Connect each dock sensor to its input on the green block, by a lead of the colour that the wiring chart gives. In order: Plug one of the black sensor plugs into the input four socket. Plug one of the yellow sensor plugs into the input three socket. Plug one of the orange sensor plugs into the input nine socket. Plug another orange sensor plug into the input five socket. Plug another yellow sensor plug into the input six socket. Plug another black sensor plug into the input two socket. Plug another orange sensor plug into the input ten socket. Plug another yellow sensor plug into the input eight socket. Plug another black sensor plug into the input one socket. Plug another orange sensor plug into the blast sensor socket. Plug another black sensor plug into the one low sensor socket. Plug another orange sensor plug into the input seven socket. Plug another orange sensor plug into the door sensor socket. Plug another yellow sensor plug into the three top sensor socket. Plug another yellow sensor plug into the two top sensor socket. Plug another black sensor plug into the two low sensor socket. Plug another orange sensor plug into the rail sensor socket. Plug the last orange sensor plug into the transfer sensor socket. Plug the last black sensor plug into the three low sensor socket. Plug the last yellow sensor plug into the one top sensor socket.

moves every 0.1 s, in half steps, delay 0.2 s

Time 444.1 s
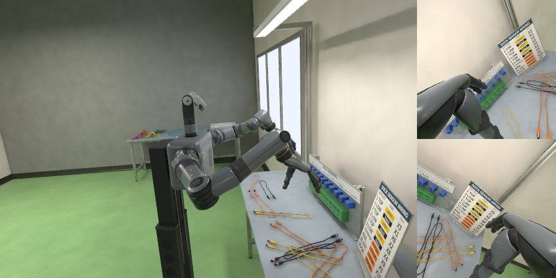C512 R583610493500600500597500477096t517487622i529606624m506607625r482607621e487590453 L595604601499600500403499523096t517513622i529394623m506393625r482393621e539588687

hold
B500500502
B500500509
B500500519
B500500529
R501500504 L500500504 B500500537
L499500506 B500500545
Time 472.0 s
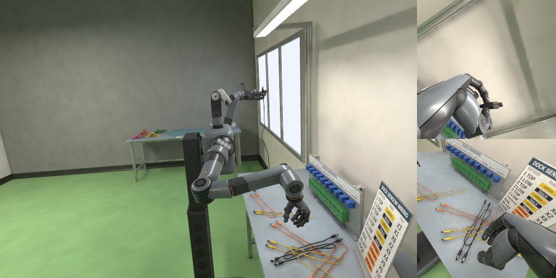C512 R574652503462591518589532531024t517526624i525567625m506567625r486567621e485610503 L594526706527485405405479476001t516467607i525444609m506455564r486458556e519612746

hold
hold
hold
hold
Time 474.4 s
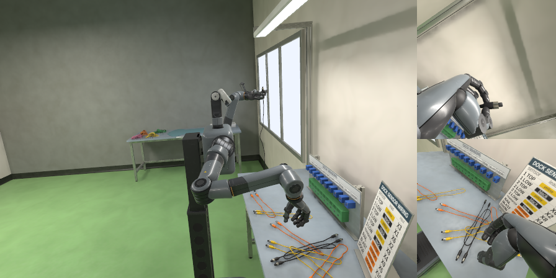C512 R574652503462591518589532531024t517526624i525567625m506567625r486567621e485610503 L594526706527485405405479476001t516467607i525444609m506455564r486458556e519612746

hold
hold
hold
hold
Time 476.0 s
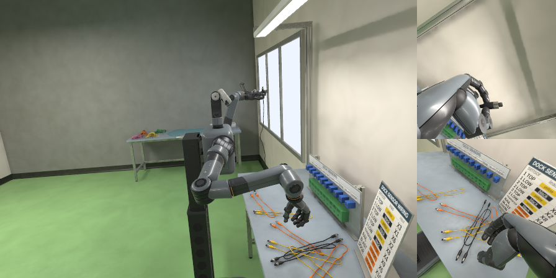C512 R574652503462591518589532531024t517526624i525567625m506567625r486567621e485610503 L594526706527485405405479476001t516467607i525444609m506455564r486458556e519612746

hold
hold
hold
hold
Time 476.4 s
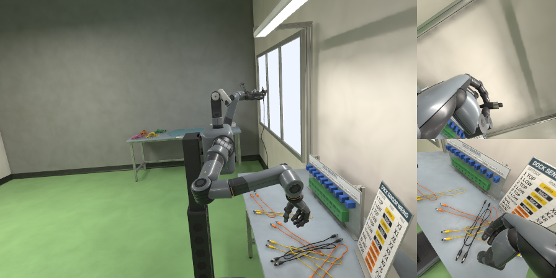C512 R574652503462591518589532531024t517526624i525567625m506567625r486567621e485610503 L594526706527485405405479476002t516467607i525444609m506455564r486458556e519612746

hold
hold
hold
hold
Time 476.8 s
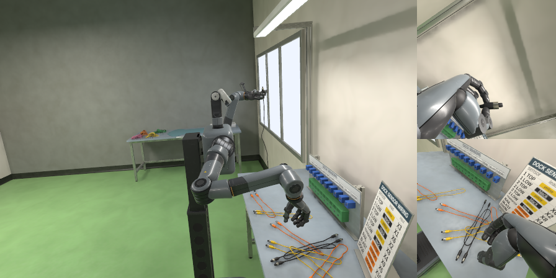C512 R574652503462591518589532531024t517526624i525567625m506567625r486567621e485610503 L594526706527485405405479476002t516467607i525444609m506455564r486458556e519612746

hold
hold
hold
hold
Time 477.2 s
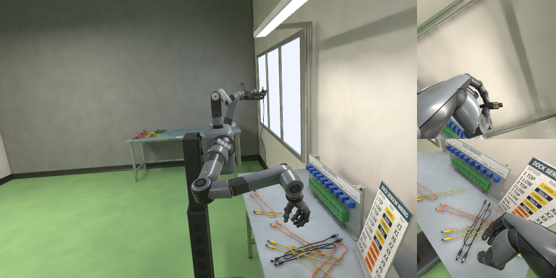C512 R574652503462591518589532531024t517526624i525567625m506567625r486567621e485610503 L594526706527485405405479476002t516467607i525444609m506455564r486458556e519612746

hold
hold
hold
hold
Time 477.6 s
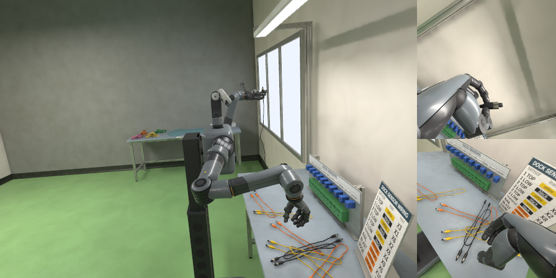C512 R574652503462591518589532531024t517526624i525567625m506567625r486567621e485610503 L594526706527485405405479476002t516467607i525444609m506455564r486458556e519612746

hold
hold
hold
hold
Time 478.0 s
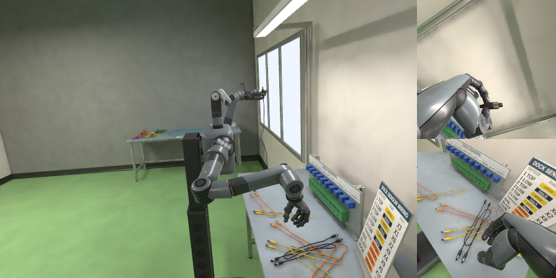C512 R574652503462591518589532531024t517526624i525567625m506567625r486567621e485610503 L594526706527485405405479476002t516467607i525444609m506455564r486458556e519612746

L498502510500498500500
L499504522498496500500
L499506536496494500500
L500506546496494498500
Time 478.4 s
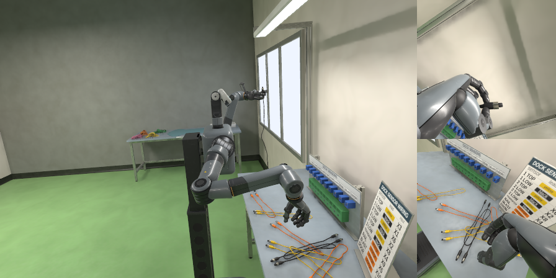C512 R574652503462591518589532531024t517526624i525567625m506567625r486567621e485610503 L594527707528485405406479475002t516467607i525444609m506455564r486458556e519612746

L500508550496494498500
L502508550496492498500
L502508548496492498500
L500508548496494500500
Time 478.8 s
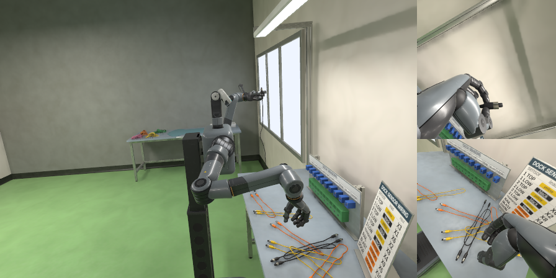C512 R574652503462591518589532531024t517526624i525567625m506567625r486567621e485610503 L594528717533481407407479471002t516467607i525444609m506455564r486458556e518615745

L500508548496492498500
L500508550494492498500
L500508550494492498500
L500508548494492496500
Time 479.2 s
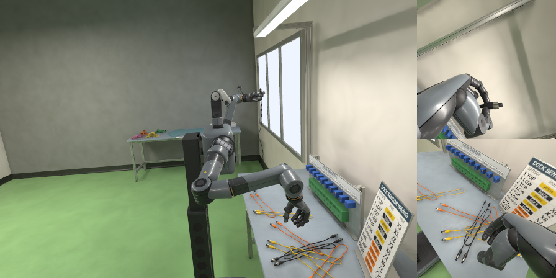C512 R574652503462591518589532531024t517526624i525567625m506567625r486567621e485610503 L595530728538478410408479467002t516467607i525444609m506455564r486458556e517618744

L500508548494492496500
L500506548494492496500
L500506550492492496500
L500508548492492496500
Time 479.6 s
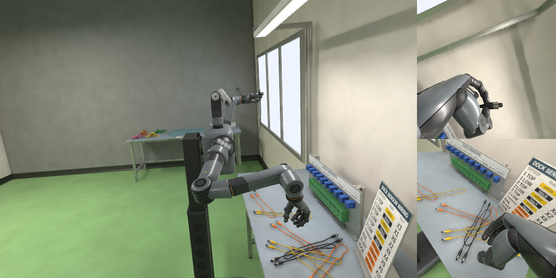C512 R574652503462591518589532531024t517526624i525567625m506567625r486567621e485610503 L595532739542473414410479462002t516467607i525444609m506455564r486458556e517620743

L499506540494492496500e494506496
L501508522e492506496
L509532482500504500500
L522558441502510504500
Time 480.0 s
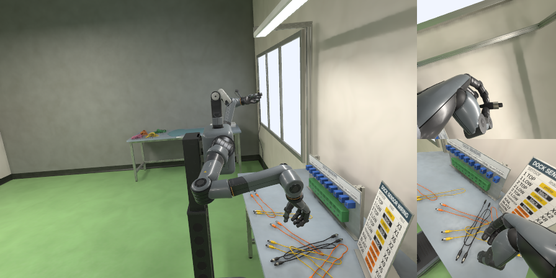C512 R574652503462591518589532531024t517526624i525567625m506567625r486567621e485610503 L595533749546467417411480458002t516467607i525444609m506455564r486458556e517621742

L531570411502514506500
L534568393504516506500t503493498i500506497
L534562385504516504500t503492497i500507496
L534554381504516504500t503491497i500508496
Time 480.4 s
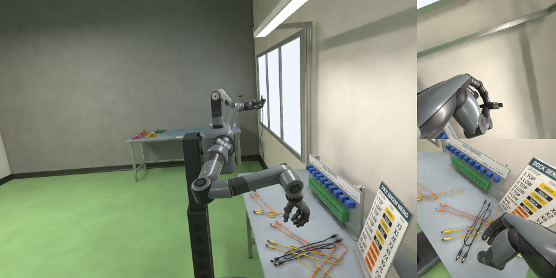C512 R574652503462591518589532531024t517526624i525567625m506567625r486567621e485610503 L599545735540469414409478465002t516467607i525444609m506455564r486458556e515629737

L538548381502518506500t502490496i499510495
L540548380502520508500t503488495i499511494
L544554384502520510500t503487494i499512493
L550562390503518514500e504494506
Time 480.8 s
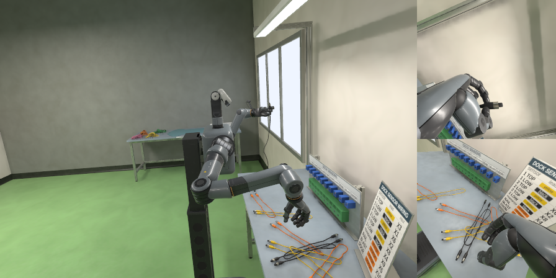C512 R574652503462591518589532531024t517526624i525567625m506567625r486567621e485610503 L607557708530472409406475477001t516467607i525444609m506455564r486458556e514636732

L552572400503514518500
L551584410505510522500
L547594420507506526500
L545602426511502528500
